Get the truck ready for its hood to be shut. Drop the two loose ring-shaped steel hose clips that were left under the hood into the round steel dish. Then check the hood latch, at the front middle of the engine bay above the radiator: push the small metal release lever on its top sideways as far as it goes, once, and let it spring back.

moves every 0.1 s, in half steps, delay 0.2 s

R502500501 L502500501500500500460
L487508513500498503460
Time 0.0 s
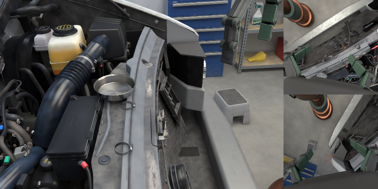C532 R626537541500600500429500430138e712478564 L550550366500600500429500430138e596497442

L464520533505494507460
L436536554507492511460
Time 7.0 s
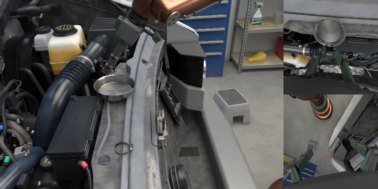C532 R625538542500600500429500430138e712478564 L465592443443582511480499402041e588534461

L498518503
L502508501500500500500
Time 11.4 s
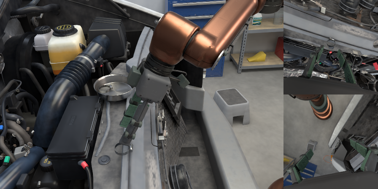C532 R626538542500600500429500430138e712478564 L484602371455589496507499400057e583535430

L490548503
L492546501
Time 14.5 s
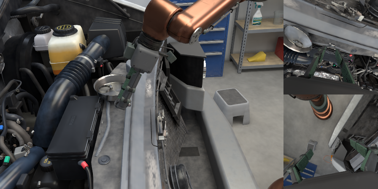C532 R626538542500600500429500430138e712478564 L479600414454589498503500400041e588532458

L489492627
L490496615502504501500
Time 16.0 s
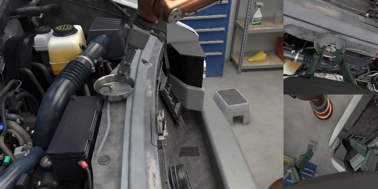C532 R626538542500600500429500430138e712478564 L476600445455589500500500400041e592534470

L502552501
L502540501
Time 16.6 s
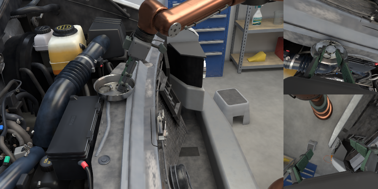C532 R626538542500600500429500430138e712478564 L476610445455589500500499400048e592540470

hold
hold
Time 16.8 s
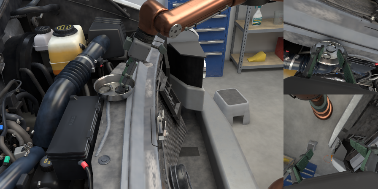C532 R625538542500600500429500430138e712478564 L476610445454589499500499400054e592540470

L516470490501500498500
L533444478501500496460
L556426455499500482460
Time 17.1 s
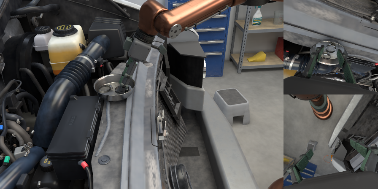C532 R625538542500600500429500430138e712478564 L476610444455589500500499400054e592539470

L576434433501502467460
L588454412499500456460
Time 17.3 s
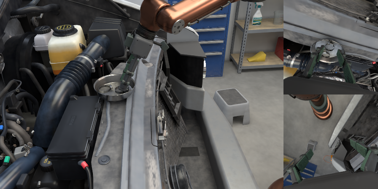C532 R626538542500600500429500430138e712478564 L482602441459591500500499400044e593534472

L593478400502500450460e474466423
L591506399500500449500e471486415
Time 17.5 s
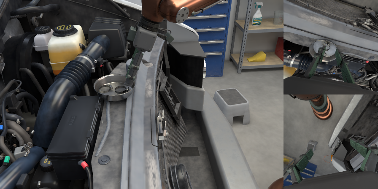C532 R626538542500600500429500430138e712478564 L489598433471596500499500400027e592530468

L586526402500500452500
L570546422500500462500
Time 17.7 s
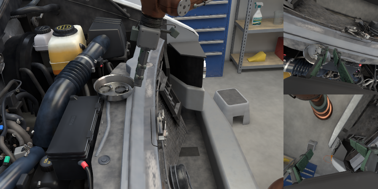C532 R625538541500600500429500430138e712478564 L495599427481598500499500400014e590528462

L551554443500500472500
L529552470
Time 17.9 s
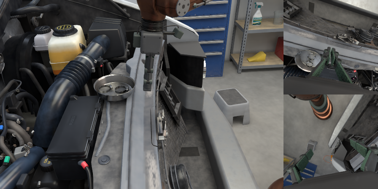C532 R626538542500600500429500430138e712478564 L501602419494600500499500400000e587529455

L515540484
L507524495
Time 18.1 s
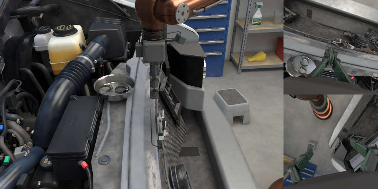C532 R625538541500600500429500430138e712478564 L504607416500600500499500400000e586532452

L504510498
R503498500
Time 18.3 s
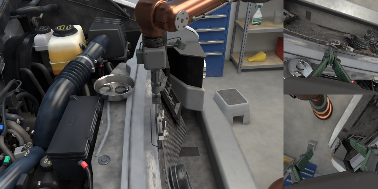C532 R625538542500600500429500430138e712478564 L505610415500600500499500400000e586534452

hold
hold
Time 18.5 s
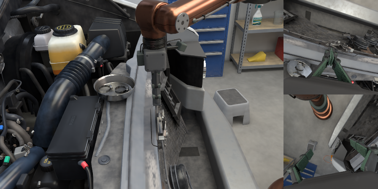C532 R626538542500600500429500430138e712478564 L505610415500600500499500400000e586534452

hold
L502500501
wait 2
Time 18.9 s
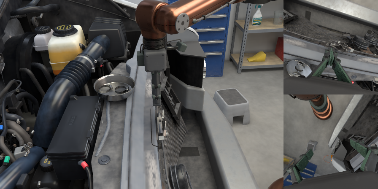C532 R626537541500600500429500430138e712478564 L505610415500600500499500400000e586534452

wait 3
L501504496
L500506490
L499508482
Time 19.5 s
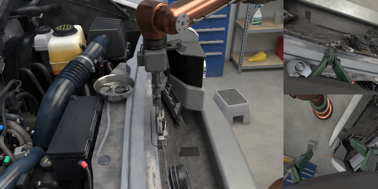C532 R626537541500600500429500430138e712478564 L505610415500600500499500400000e586534452

L499508476
L501506470
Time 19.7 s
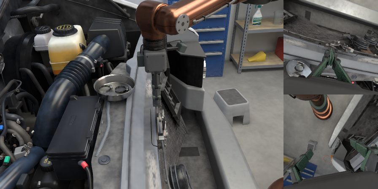C532 R626537542500600500429500430138e712478564 L505611414500600500499500400000e586535451

L502504468
L502502468
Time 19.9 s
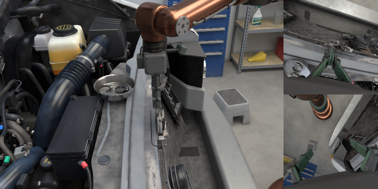C532 R626537541500600500429500430138e712478564 L505612411501600500499500400000e585535449

L502504463
L499508456
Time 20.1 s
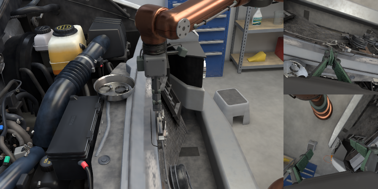C532 R626537542500600500429500430138e712478564 L505612410500600501499501400000e585535448

L500514449
L501520444
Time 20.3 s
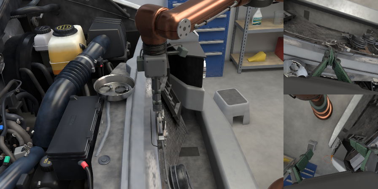C532 R626537542500600500429500430138e712478564 L505611409500600501499501400000e584536446

L501526442
L500532439
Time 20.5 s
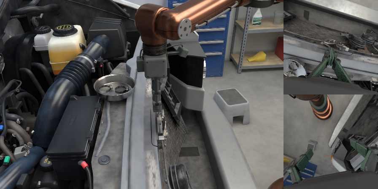C532 R626537542500600500429500430138e712478564 L505611407500600501499501400000e584536444

L501536442
L501538442
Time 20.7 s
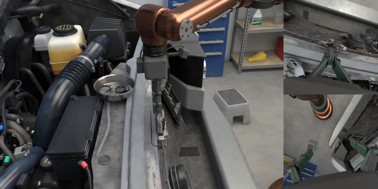C532 R626537542500600500429500430138e712478564 L505610404500600502499502400000e584536441

L500540449
L501540457
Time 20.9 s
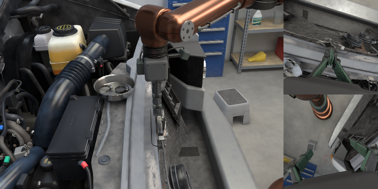C532 R627537542500600500429500430138e712478564 L505610401500600502499502400000e583537439

R492500494 L500540462
hold
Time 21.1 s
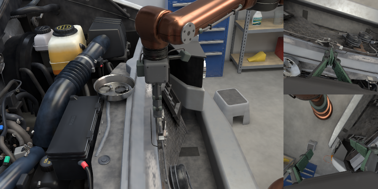C532 R627537543500600500429500430138e712478564 L505610400500600503498503400000e583537437

hold
hold
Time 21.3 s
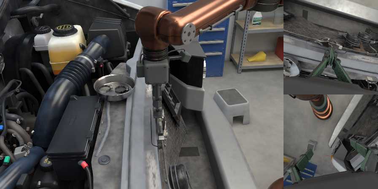C532 R627537543500600500429500430138e712478564 L505610399500600503499503400000e583537436

hold
L502520484
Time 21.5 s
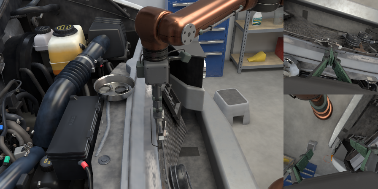C532 R627537543500600500429500430138e712478564 L505610399500600503499503400000e583537436

L506500499
L517464514
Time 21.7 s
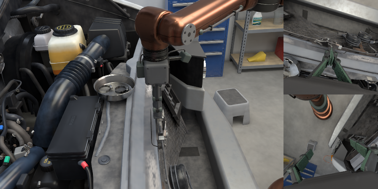C532 R627537543500600500429500430138e712478564 L505610399500600503499503400000e583537437

L530426524496500499540
L549394522496500499540
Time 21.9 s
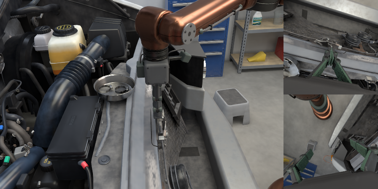C532 R626538542500600500429500430138e712478564 L505610400500600502499502400000e584535441

R506498499 L560380530498500499540
R505500504 L571382526498500499540e537410573
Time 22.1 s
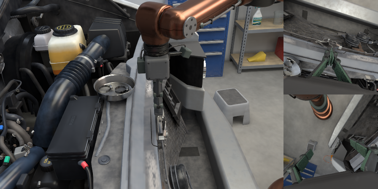C532 R625538541500600500429500429138e712478563 L507604400500600501500501400003e586529447

L578390521498500499540
L584402511498500499540
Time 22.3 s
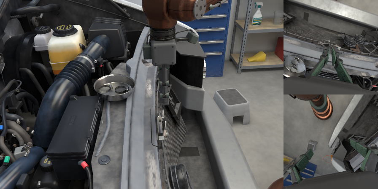C532 R626537541500600500429500430138e712478563 L513594403500600501499501400019e588522453

L587414503500500497540
L580432500500500497540
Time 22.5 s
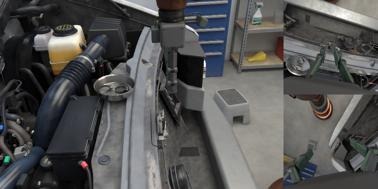C532 R625538542500600500429500430138e712478564 L519585405500600500499500400037e592514459

L562450499500500497540
R500500500 L540472498500500497540
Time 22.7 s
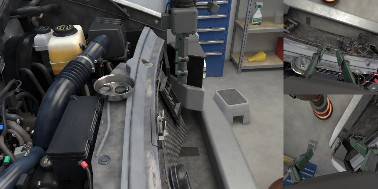C532 R626537542500600500429500430138e712478564 L526578405499600500499500400055e595509464

L518488499501500498540
L506496499501500498540
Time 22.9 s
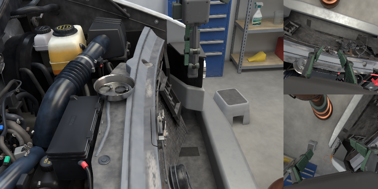C532 R626537541500600500429500430138e712478564 L531574405500600500499500400073e597507466

L503498500500500500540
L503498500498500499540
